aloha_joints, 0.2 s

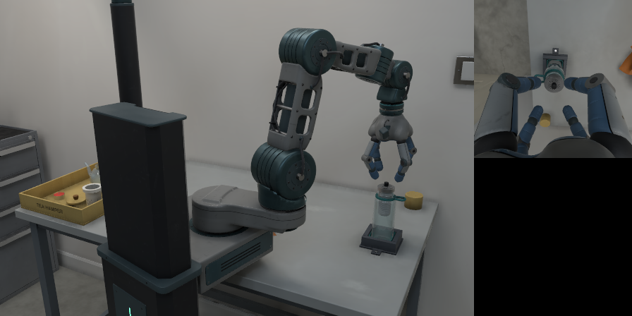R joints 72 -56 6 106 0 65 -77, 455 -251 216, 5 -2 -100, 48 88 1, 65, tips 0 -43 157, 41 0 157, 0 41 158, -41 0 157. Torso joints 582. Base. Camera -680 -766 650, 69 65 -31, 68 -73 -2
[1.250, -0.986, 0.102, 1.852, 0.005, 1.133, -1.343, 0.40, 0.000, -0.043, 0.157, 0.041, 0.000, 0.157, 0.000, 0.041, 0.158, -0.041, 0.000, 0.157, 0.582, 0.000, 0.000, 0.000]

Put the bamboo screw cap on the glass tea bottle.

[1.313, -1.089, 0.109, 1.858, 0.006, 1.002, -1.418, 0.43, 0.000, -0.044, 0.157, 0.044, 0.000, 0.157, 0.000, 0.044, 0.157, -0.045, 0.000, 0.157, 0.582, 0.000, 0.000, 0.000]
